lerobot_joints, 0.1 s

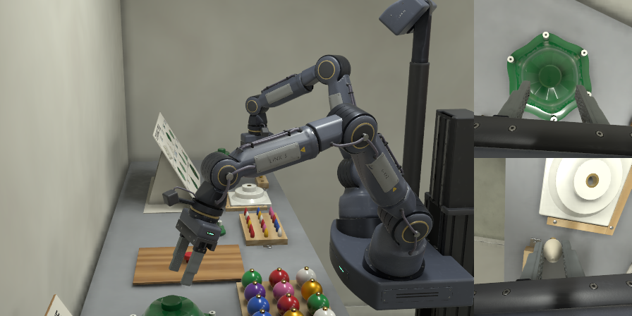R joints -12 13 -53 96 -6 63 -143, 356 -473 956, 0 -1 -100, 96 26 0, 24. L joints 7 34 -15 62 -12 54 2, 623 445 992, 38 14 -91, 34 -94 0, 62. Torso joints 452. Base. Camera 605 1550 1524, -8 -96 -26, -100 9 0
{"right_j1.pos": -11.8, "right_j2.pos": 12.7, "right_j3.pos": -53.5, "right_j4.pos": 95.7, "right_j5.pos": -5.8, "right_j6.pos": 63.4, "right_j7.pos": -143.1, "right_grip.pos": 22, "left_j1.pos": 7.1, "left_j2.pos": 33.6, "left_j3.pos": -15.4, "left_j4.pos": 62.3, "left_j5.pos": -11.6, "left_j6.pos": 54.4, "left_j7.pos": 2.5, "left_grip.pos": 56, "t1.pos": 451.7, "forward.pos": 0.0, "left.pos": 0.0, "turn_left.pos": 0.0}

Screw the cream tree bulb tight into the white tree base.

{"right_j1.pos": -17.9, "right_j2.pos": 10.7, "right_j3.pos": -50.5, "right_j4.pos": 97.5, "right_j5.pos": -9.6, "right_j6.pos": 65.1, "right_j7.pos": -140.1, "right_grip.pos": 20, "left_j1.pos": 7.2, "left_j2.pos": 33.6, "left_j3.pos": -15.3, "left_j4.pos": 62.3, "left_j5.pos": -11.6, "left_j6.pos": 54.4, "left_j7.pos": 2.4, "left_grip.pos": 56, "t1.pos": 451.7, "forward.pos": 0.0, "left.pos": -0.1, "turn_left.pos": 0.0}
